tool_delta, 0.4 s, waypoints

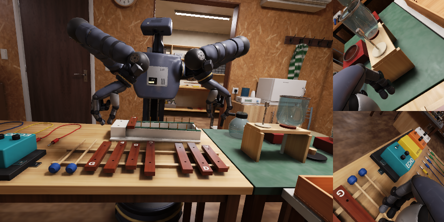R -191 156 518, 0 100 0, -95 0 -31, 5, tips 15 37 124, 24 57 125, 6 57 125, -10 40 66, -21 39 60. L 201 128 592, 0 100 0, -100 0 -9, 36, tips 15 -21 125, 23 -73 126, 6 -73 125, -10 -40 66, -21 -39 60. Camera 287, 1 21 98, 100 -7 0

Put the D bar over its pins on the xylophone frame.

R499500500500500500512t500489500i500510500m500511500r500500500l500500500 L499500500500500500501t500500500i500501500m500501500r500500499l500500500
